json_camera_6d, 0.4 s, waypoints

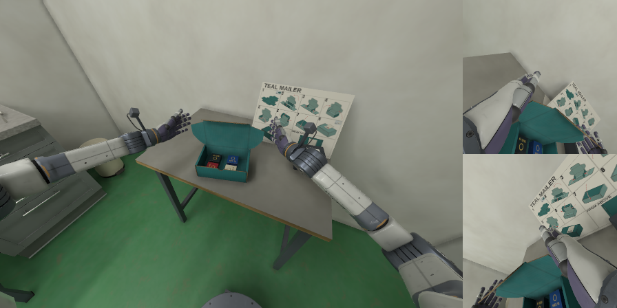R 111 -88 606, -88 -26 39, 47 -50 73, 30, tips 55 104 75, 27 143 97, 4 153 102, -18 145 97, -40 123 85. L -163 -118 639, 99 -4 15, 15 57 -81, 29, tips 56 -104 74, 27 -143 97, 5 -153 102, -17 -145 97, -40 -123 85. Base. Head 0 43. Camera 1341, 0 -73 -68
{"right": {"position": [0.111, -0.088, 0.606], "rotation": [-0.005, -0.827, -0.562, 0.468, -0.498, 0.730], "gripper": 0.030, "thumb": [0.055, 0.104, 0.075], "index": [0.027, 0.143, 0.097], "middle": [0.004, 0.153, 0.102], "ring": [-0.018, 0.145, 0.097], "little": [-0.040, 0.123, 0.085]}, "left": {"position": [-0.163, -0.118, 0.639], "rotation": [0.054, -0.821, -0.568, 0.151, 0.569, -0.809], "gripper": 0.029, "thumb": [0.056, -0.104, 0.074], "index": [0.027, -0.143, 0.097], "middle": [0.005, -0.153, 0.102], "ring": [-0.017, -0.145, 0.097], "little": [-0.040, -0.123, 0.085]}, "base": [0.000, 0.000, 0.000], "head": [-0.007, 0.753]}

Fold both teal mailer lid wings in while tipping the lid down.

{"right": {"position": [0.101, -0.090, 0.608], "rotation": [-0.002, -0.818, -0.576, 0.469, -0.509, 0.722], "gripper": 0.030, "thumb": [0.056, 0.104, 0.075], "index": [0.026, 0.143, 0.098], "middle": [0.004, 0.153, 0.102], "ring": [-0.017, 0.144, 0.098], "little": [-0.040, 0.123, 0.085]}, "left": {"position": [-0.153, -0.118, 0.639], "rotation": [0.046, -0.811, -0.583, 0.150, 0.583, -0.799], "gripper": 0.030, "thumb": [0.056, -0.104, 0.074], "index": [0.027, -0.143, 0.097], "middle": [0.004, -0.153, 0.102], "ring": [-0.018, -0.145, 0.097], "little": [-0.040, -0.122, 0.086]}, "base": [0.000, 0.000, 0.000], "head": [-0.007, 0.753]}
